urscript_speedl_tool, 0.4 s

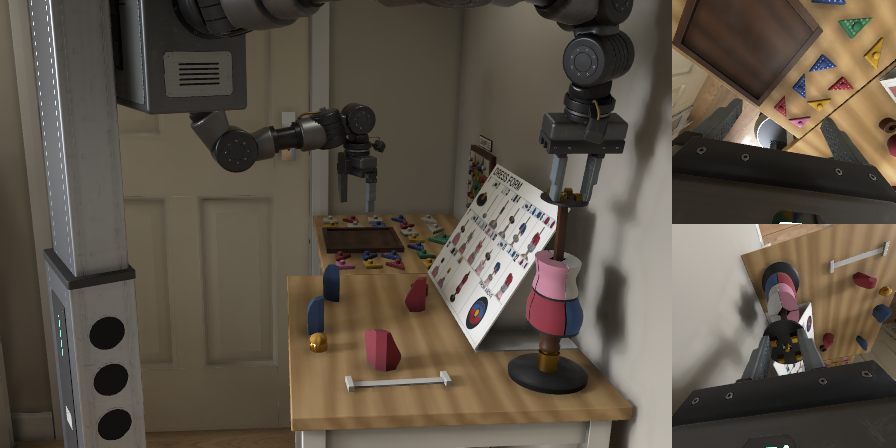R 361 235 1055, -1 97 24, -100 0 -6, 37. L 54 414 1724, 0 100 0, 53 0 -85, 110. Base. Camera 556, 0 26 96, 100 -1 0

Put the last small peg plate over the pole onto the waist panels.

speedl(in_tool([0.004, 0.001, 0.014, -0.01, 0.00, -0.01]), a=5) # right
rq_move(193) # right
speedl(in_tool([0.000, 0.000, 0.000, 0.00, 0.00, 0.00]), a=5) # left
rq_move(0) # left
set_base([0.000, 0.000, 0.000])
